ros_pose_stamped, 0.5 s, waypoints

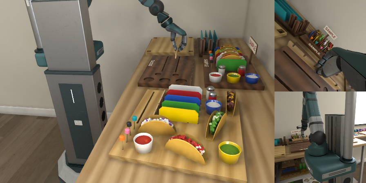R 59 -543 118, -2 3 -100, 0 -100 -3, 1, tips 15 38 124, 21 55 126, 4 54 125. Base. Camera -1141 -576 495, 86 19 -46, 19 -98 -6
pose: {position: {x: 0.0594, y: -0.5425, z: 0.1184}, orientation: {x: -1.000, y: 0.000, z: 0.011, w: 0.013}}
gripper: {position: 0.0008}
thumb: {thumb_x: 0.0148, thumb_y: 0.0385, thumb_z: 0.1245}
index: {index_x: 0.0208, index_y: 0.0546, index_z: 0.1255}
middle: {middle_x: 0.0037, middle_y: 0.0539, middle_z: 0.1254}
base: {forward: 0.0000, left: 0.0000, turn_left: 0.000}

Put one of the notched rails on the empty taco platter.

pose: {position: {x: 0.0596, y: -0.5424, z: 0.1194}, orientation: {x: -1.000, y: 0.006, z: 0.009, w: 0.010}}
thumb: {thumb_x: 0.0151, thumb_y: 0.0463, thumb_z: 0.1218}
index: {index_x: 0.0212, index_y: 0.0506, index_z: 0.1237}
middle: {middle_x: 0.0041, middle_y: 0.0503, middle_z: 0.1237}
base: {forward: 0.0117, left: 0.0000, turn_left: -0.007}
